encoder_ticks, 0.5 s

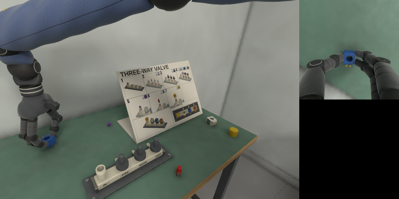R joints 92 -6 -122 41 -68 27 24, 986 87 51, -2 3 -100, -46 89 3, 29, tips 0 -26 176, 15 26 178, -15 26 178. Torso joints 787. Base. Camera 412 152 439, 60 -66 -45, -73 -68 2
3092,1979,656,2514,1276,2350,2325,29,0,-26,176,15,26,178,-15,26,178,787,0,0,2048

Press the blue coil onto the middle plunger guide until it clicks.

3178,2116,675,2831,1314,2274,2096,14,0,0,165,15,4,170,-15,4,171,787,0,0,2048
